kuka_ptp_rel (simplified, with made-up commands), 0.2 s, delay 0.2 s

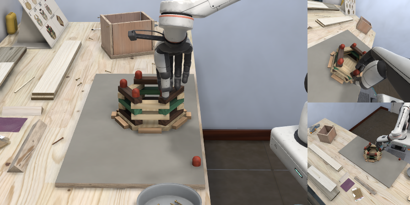R joints -3 5 106 -66 96 83, 528 -113 145, 0 -1 -100, -17 -99 0, 32, tips 21 40 177, 30 93 178, 6 93 178, -18 94 173, -39 97 155. Torso joints 326. Base. Camera 829 1246 736, -18 -89 -42, -98 20 -1

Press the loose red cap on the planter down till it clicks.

PTP_REL {A1 -1.77, A2 0.40, A3 -1.62, A4 -0.70, A5 2.66, A6 -0.56}
GRIP(31.8)
